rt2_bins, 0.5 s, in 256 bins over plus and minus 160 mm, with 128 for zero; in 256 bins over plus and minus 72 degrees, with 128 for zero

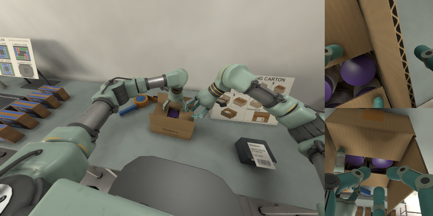R 506 -33 184, 0 43 -90, -93 32 15, 28, tips 0 -22 147, 19 11 147, -19 11 146. L 611 72 109, 25 7 -97, 94 23 26, 112, tips 0 64 147, 56 -32 147, -55 -32 147. Base. Head 14 45. Camera 105 19 592, 68 17 -71, 25 -97 0

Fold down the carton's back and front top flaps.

0 94 145 148 90 88 144 204 128 128 128 128 128 128 128 128 128 128 128 128 128 128 128 51 128 128 128 128 128 128 128 129 128 128 128 128 128 128
